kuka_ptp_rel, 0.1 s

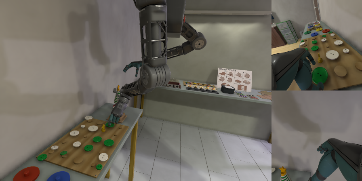R joints -65 22 20 129 93 -20 -32, 259 -304 266, 31 52 -79, 95 -20 24, 96, tips 15 -12 123, 21 106 124, 4 106 125, -13 107 122. L joints -12 0 -49 75 -42 -94 164, 241 94 26, 34 5 -94, 16 -99 0, 38, tips 15 -10 115, 15 -83 115, 7 -43 74, -10 -40 66. Torso joints 768. Base. Camera -83 799 479, 24 -92 -30, -96 -27 7

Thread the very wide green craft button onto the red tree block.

L: PTP_REL {A1 0.35, A2 -0.35, A3 0.11, A4 -1.23, A5 0.02, A6 0.62, A7 0.41}
